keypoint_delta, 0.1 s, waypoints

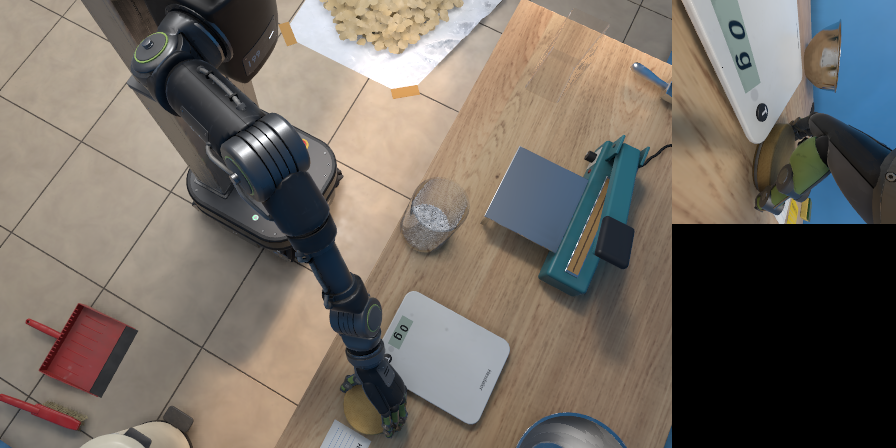R 73 961 -69, -34 77 -54, 85 0 -53, 83, tips 16 -7 111, 25 106 107, 7 103 114, -11 96 111, -29 94 93. Camera 981, 1 96 27, 100 -1 0

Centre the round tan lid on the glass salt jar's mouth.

R506437516503500497496500502t501511501i500489505m500496501r500500500l500500500
